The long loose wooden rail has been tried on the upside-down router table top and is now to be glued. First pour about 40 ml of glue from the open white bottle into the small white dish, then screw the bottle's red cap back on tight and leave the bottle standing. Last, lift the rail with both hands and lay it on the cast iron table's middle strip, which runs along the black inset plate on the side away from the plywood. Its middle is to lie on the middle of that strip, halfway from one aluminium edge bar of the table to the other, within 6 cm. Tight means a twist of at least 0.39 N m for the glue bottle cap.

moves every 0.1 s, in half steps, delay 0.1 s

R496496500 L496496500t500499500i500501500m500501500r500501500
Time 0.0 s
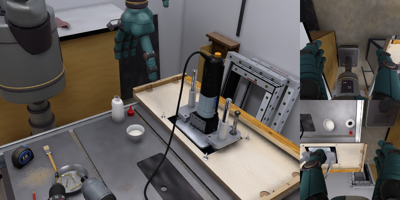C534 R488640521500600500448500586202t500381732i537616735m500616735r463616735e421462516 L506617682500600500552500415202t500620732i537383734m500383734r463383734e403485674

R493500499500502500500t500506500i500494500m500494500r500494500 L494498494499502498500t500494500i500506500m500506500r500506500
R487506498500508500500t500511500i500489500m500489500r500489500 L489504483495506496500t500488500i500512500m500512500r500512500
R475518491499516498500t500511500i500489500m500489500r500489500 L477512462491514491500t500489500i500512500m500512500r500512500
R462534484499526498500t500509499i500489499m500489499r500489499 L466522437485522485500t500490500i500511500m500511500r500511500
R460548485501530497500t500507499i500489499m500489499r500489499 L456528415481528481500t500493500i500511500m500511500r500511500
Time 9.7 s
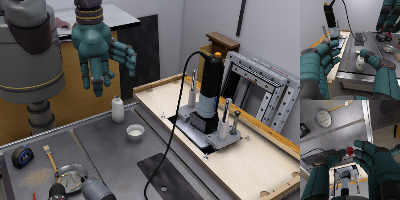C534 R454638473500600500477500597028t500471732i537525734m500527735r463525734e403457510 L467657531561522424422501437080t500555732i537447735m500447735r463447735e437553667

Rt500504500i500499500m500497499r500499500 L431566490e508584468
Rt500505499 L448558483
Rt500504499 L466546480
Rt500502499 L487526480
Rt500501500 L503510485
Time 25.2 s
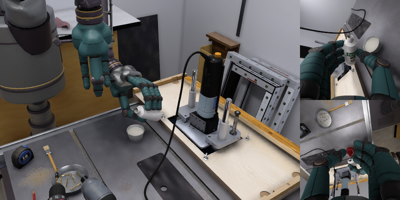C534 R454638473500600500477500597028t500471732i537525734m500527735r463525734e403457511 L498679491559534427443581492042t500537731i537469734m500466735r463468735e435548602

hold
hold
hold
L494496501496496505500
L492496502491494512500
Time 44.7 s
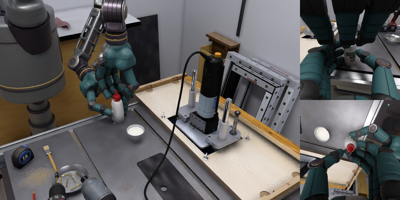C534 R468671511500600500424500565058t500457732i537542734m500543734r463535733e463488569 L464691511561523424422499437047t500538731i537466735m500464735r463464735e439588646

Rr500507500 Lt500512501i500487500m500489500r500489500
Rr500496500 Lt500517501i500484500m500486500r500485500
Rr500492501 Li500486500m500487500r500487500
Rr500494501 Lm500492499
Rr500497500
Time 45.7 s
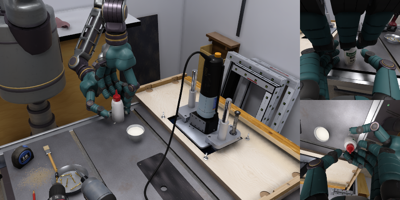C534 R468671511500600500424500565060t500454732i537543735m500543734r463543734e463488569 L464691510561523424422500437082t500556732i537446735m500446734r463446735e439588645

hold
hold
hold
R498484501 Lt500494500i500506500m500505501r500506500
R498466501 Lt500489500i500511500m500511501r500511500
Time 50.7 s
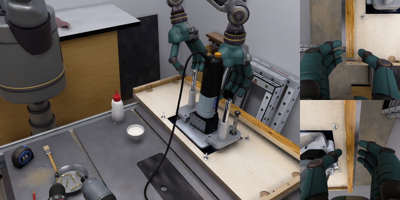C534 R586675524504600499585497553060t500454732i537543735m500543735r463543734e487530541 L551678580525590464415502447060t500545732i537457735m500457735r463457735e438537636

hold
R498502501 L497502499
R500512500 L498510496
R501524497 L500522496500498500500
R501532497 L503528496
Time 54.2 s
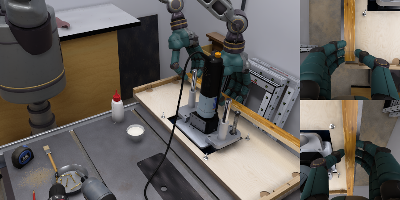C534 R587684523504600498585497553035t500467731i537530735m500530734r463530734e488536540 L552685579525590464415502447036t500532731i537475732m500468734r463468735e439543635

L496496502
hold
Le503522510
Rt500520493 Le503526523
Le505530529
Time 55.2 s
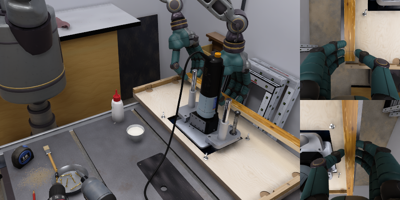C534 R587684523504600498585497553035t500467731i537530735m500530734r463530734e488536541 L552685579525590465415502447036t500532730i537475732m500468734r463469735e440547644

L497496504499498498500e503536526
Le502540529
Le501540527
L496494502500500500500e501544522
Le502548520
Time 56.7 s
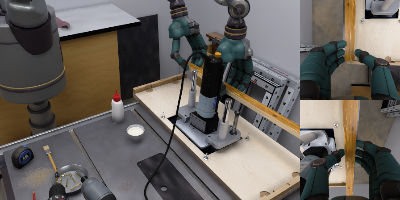C534 R586666523505600499585496553035t500467731i537531735m500530734r463530734e484522541 L551668579526590464415503447036t500532730i537475732m500468734r463468735e437549665

R485368492 L485370494e487444500
R488368495 L489370497e487446493
R489366497 L491368496e487448489
R492364498 L492366498e489452483
R492364498 L492364498501500502500t500489497i500501500m500511497e489454479
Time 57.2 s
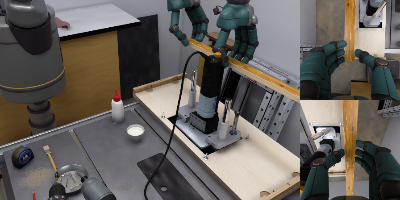C534 R583632521506600499585496553035t500467731i537531735m500530734r463530734e474503540 L548634577526590464415503447036t500532730i537475732m500468734r463468735e432529667

R484368491500500504500 L485366492e489454476
R473370483 L474372485e488450477
R447390465 L450390466501500502500e481444481
R420414448501500502500 L422414449e474438485
R401444435 L403444434503500501500e471442488
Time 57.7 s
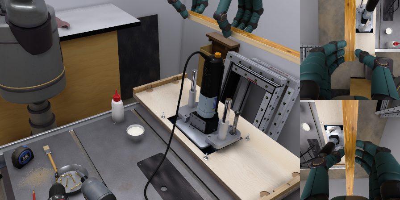C534 R578600517504600499585497552035t500467731i537531735m500530734r463530734e464489538 L543601573525590464415503447036t500532731i537475732m500468734r463468735e426513665

R391468429502500504500 L393468428e471448488
R390486427 L392484426e474452485
R394492430 L395492427502500504500e477458478
R393492433500498504500 L395494427e479460473
R390492432500498504500 L392494427e478462468
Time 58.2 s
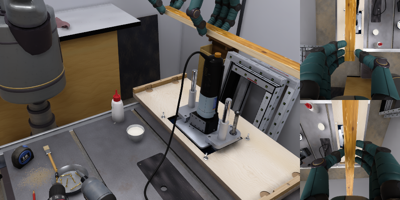C534 R548593497505600500585496552035t500467731i537531735m500530734r463530734e438469525 L513593553525591467415504447036t500532731i537476732m500468734r463468735e413493663

R389490430 L390492427e478462464
R389490430500500504500 L389490426t500490497e480466459
R389490430 L392492426502500504500e481468456
R392494431501498506500 L394494426
R392496431 L396496425
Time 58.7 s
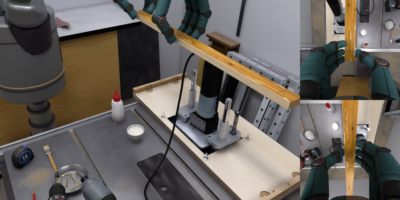C534 R522592480504600501586496552035t500467731i537531735m500530734r463530734e421462518 L487592536525591467415504447036t500532731i537476732m500468734r463468735e406483656

R392500431 L396500425e482474446
R394512430500500504500 L397512424
R401528431t500519494i500487497m500489496 L404528423499500503500
R416552434 L418552424
R430574438500498504500 L431572428501500502500e516514416
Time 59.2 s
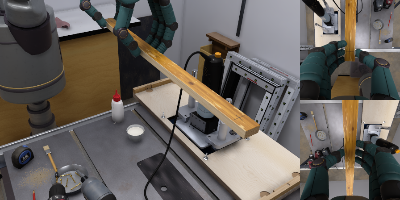C534 R494596460503600503586496551035t500467731i537531735m500530734r463530734e408458513 L460595517524592468415504448036t500532731i537476732m500468734r463468734e399474642

R446592443 L449590435501500502500e524526414
R459602449 L461600441
R462606455499500503500 L467606447499500503500
R463606456 L466606450
R465608460 L467608452e517544402
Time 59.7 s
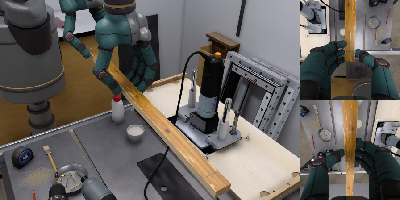C534 R481622444502600505586496551035t500467732i537530735m500530734r463530734e422466508 L447621501522593469415503448036t500532731i537476732m500469734r463469734e403479620

R467610463t500518494i500488496r500492497 L469610455e529558414
R471612472 L476614463e537570425
R475612479 L479614470e534574429
R480610488 L482610480497500499500e523568429
R482604496 L485604485e519566435
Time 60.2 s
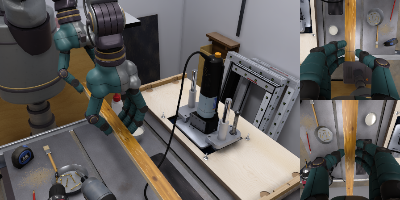C534 R474654434501600504586497551035t500467732i537530735m500530734r463530734e439483497 L440652491521593470415503448036t500532731i537476732m500469734r463469734e410494599

R484594500 L488596491e519564442
R488584502 L490586494e513560445
R490572503 L493574495
R494560506 L496562497
R495542507 L499542498
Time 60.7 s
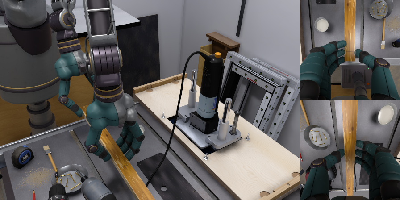C534 R471679432501600504586497551035t500467732i537530735m500530734r463530734e448499487 L437678489521593469414502448036t500532731i537475732m500469734r463469734e413508585

R495524507 L499524498
L499508498
R495500507
hold
R497498506
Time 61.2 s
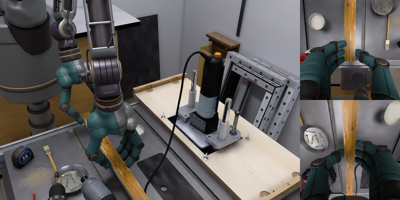C534 R471686432501600503586497551035t500467732i537530735m500530734r463530734e449503484 L437685489521593469414502448036t500532731i537475732m500469734r463469734e415513583

hold
R497500506 L501500497
R497502506 L501502497
R497510506 L501508497
R496514505 L501514497
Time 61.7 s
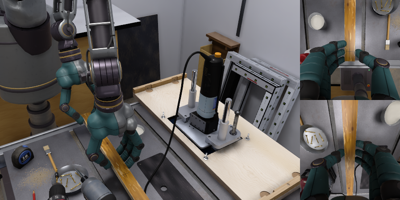C534 R471687432501600503586497551035t500467732i537530735m500530734r463530734e449504484 L437685489521593469414502448036t500532731i537475732m500469734r463469734e415514582

R494518506 L501518497
R497518506 L501518497
R498514508 L502512499
R498506508 L502506499e513524502
R495506507 L501506497e518528508
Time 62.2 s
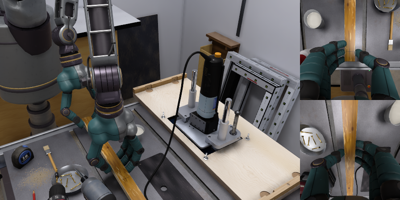C534 R471692432501600503586497551035t500467732i537530735m500530734r463530734e450508482 L437690489521593469414503448036t500532731i537475732m500469734r463469734e417518581

R495510507 L502510499t500492498m500509497r500507498e517532507
L501506497t500497499m500503499r500503499e513526502
L501500497t500501500i500499500m500499500r500499500e505514497
Lt500501500i500498500
Lt500501500i500497500m500498500r500498500
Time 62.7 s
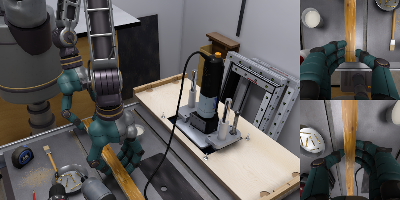C534 R471694432501600504586497551035t500467732i537530735m500530734r463530734e451509481 L437692489521593469414503448037t500534731i537476732m500468734r463468734e420522584

Lt500502500i500497500m500498500r500497500
Lt500505500i500493501m500494500r500494500
Lt500514500i500485501m500489500r500489500
Lt500512501i500485502
Lt500508501i500488502
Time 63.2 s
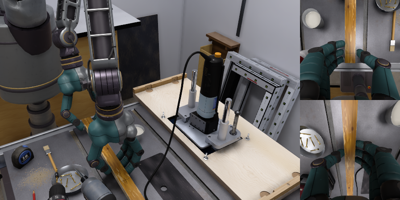C534 R471694432501600504586497551035t500467732i537530735m500530734r463530734e451509481 L437693488522593469415503448054t500542731i537464733m500459735r463460734e420523584

Lr500497500
hold
hold
Li500499500
hold
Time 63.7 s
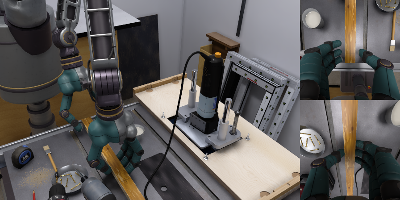C534 R471695432501600504586497551035t500467732i537530735m500530734r463530734e451509481 L437693488522593469415503448063t500547732i537456735m500455735r463455734e420523584

hold
hold
hold
L496498502
hold
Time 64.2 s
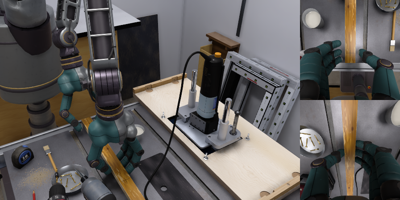C534 R471695432501600504586497551035t500467732i537530735m500530734r463530734e451509481 L437693488522593469415503448063t500547732i537455735m500455735r463455734e420523584

hold
hold
L496488502
L496478502
L496462502
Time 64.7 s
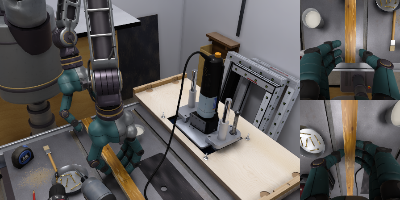C534 R471695432501600504586497551035t500467732i537530735m500530734r463530734e451509481 L437692489522593469415503448063t500547732i537455735m500455735r463455734e420522584

L495446503
R496498502497500499500 L496430502
R496500502 L496422500
R496502502496500497500 L496422500
R498502501495500496500 L496428502
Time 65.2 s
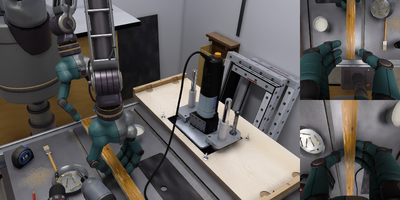C534 R471695433501600503586497551035t500467732i537530735m500530734r463530734e451510481 L437677489522592468415502448063t500547732i537455735m500455735r463455734e417510589

R496502502 L496446502
R496502502 L496466502e509502520
L498484501e514512513
R498500501 Le509512504
hold
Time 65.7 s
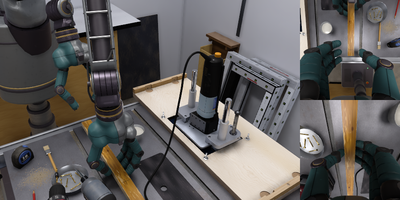C534 R471697432502600501586497551035t500467732i537530735m500530734r463530734e451510480 L437665489522593469415503448063t500547732i537455735m500455735r463455734e416504595

hold
R498502501t500514495i500491497m500491497r500493498
Rt500505498i500497499m500497499r500498499
Rt500499500i500501500m500501500r500501500
Rt500499500i500501500m500501500r500501500
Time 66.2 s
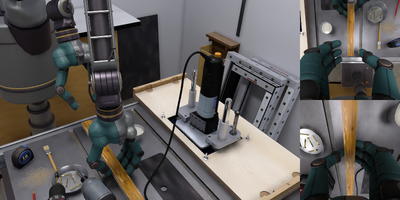C534 R471697432502600501586498551036t500466731i537530735m500530734r463531734e451510481 L437665489522593469415502448063t500547732i537455735m500455735r463455734e416504595

Rt500498500i500501500m500502500r500502500
Rt500497501i500502500m500502500r500502500
R496500500t500493501i500507500m500505500r500506500
Rt500489501i500510499m500508500r500508500
Rt500487501m500506500r500506500
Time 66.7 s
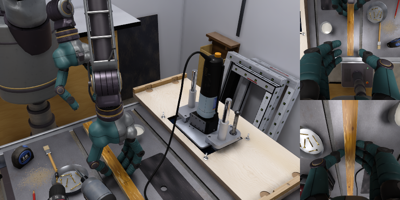C534 R471697432502600501586498551041t500465731i537534735m500534735r463534734e451510481 L437665489522593469415502448063t500547732i537455735m500455735r463455734e416504595

Rt500487501i500504499m500504500
Rt500490501i500501500
Rt500492501i500499500
hold
R496490500
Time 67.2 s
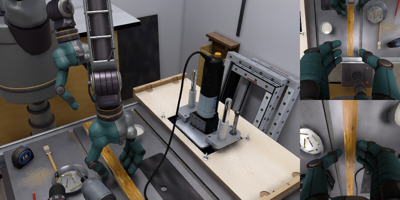C534 R471697432502600501586498551058t500454731i537542734m500541735r463540734e451510481 L437665489522593469415502448063t500547732i537455735m500455735r463455734e416504595

R494476501t500496501
R496452502t500502500
R496428502t500505500
R496410502t500506500e491450534
R496404502
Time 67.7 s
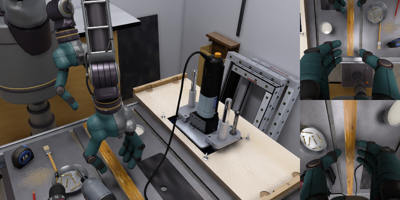C534 R471688432503600501586497551061t500452732i537541734m500541735r463540734e448503483 L437665489521593469415502448063t500547732i537455735m500455735r463455734e416504595

R500402500
R498410501
R498432501
R497456499
R497478499
